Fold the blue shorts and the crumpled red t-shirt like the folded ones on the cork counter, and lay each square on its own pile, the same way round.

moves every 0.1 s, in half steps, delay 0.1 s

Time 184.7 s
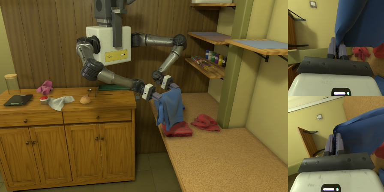C522 R533625556581527448477596515007e434576541 L566625602573528438480596519008e576557672

R575500554502500504500 L570502557503500502500e528534633
R574500551503500502500 L568500556503500502500e515534627
R569498545503500502500 L561498552500500503500e506530615
R562498540502500504500 L555498547500500503500e501510592
R549500531502500504500 L543500536502502504500e498500565
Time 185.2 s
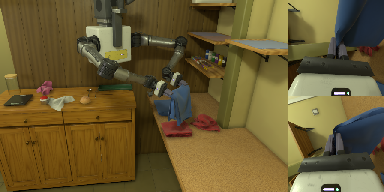C522 R553625571580531449474595517007e454578552 L584625617572531439477595521008e582566706

R535498523503500502500 L531498525503500502500e497500545
R519500511 L515500513502500501500
R506498505502500501500
hold
L500500500
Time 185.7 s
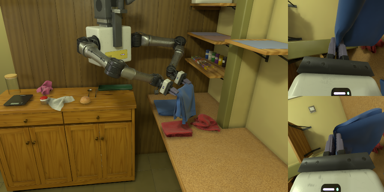C522 R561625576579534449471594519007e461578558 L591625623571534439475594523008e581566717

hold
hold
hold
hold
Le496518512
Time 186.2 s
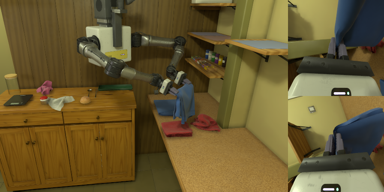C522 R561625576579534449471594519007e461578557 L591625623571534439475594522008e581566717

Le492536524
Le491542530
R500500500 Le489544529
Le487544528
Le485546524
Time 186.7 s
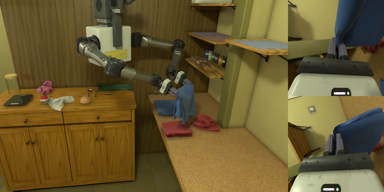C522 R561625576579534449471594519007e461578557 L591625623571534439474594523008e579575722

Le484546523
Le482546522
Le482544519
Le481544516
Le480546515
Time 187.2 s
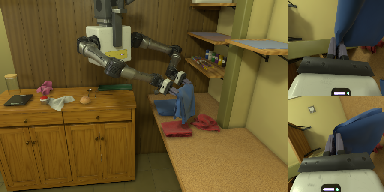C522 R561625576579534449471594519007e461578557 L591625623571534439474594523008e575587728

Le477546515
Le475548514
Le473550510
Le470552511
L501498498e467552508
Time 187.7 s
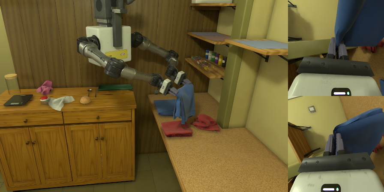C522 R561625576579534449471594519007e461578557 L591625623571534439475594523008e568600732

Le462556505
L500500500e459558502
Le456560500
Le452562495
Le447562491
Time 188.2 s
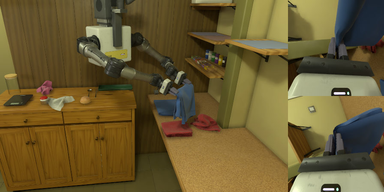C522 R561625576579534449471594519007e461578557 L591625623571534439475594523008e558615733

Le443562486
Le440562481
Le436560476
L500498500e433558469
Le431554463
